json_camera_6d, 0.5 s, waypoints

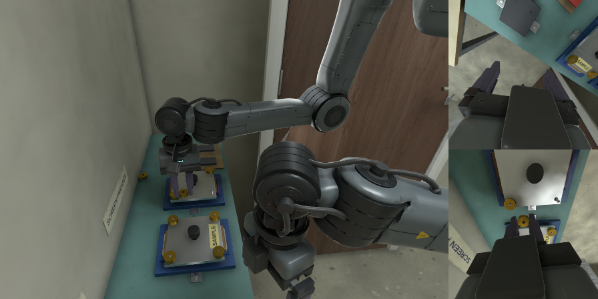R -108 105 654, 0 85 53, 97 -12 19, 25. L 72 211 394, 1 85 53, -47 -46 75, 94. Base. Camera 517, -1 -85 -53
{"right": {"position": [-0.108, 0.105, 0.654], "rotation": [-0.224, -0.513, 0.829, 0.974, -0.121, 0.189], "gripper": 0.025}, "left": {"position": [0.072, 0.211, 0.394], "rotation": [-0.883, 0.253, -0.396, -0.470, -0.463, 0.752], "gripper": 0.094}, "base": [0.000, 0.000, 0.000]}

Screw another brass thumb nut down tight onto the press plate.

{"right": {"position": [-0.123, 0.077, 0.690], "rotation": [-0.726, -0.358, 0.587, 0.688, -0.385, 0.616], "gripper": 0.000}, "left": {"position": [0.072, 0.211, 0.394], "rotation": [-0.883, 0.252, -0.396, -0.470, -0.463, 0.752], "gripper": 0.094}, "base": [0.000, 0.000, 0.000]}
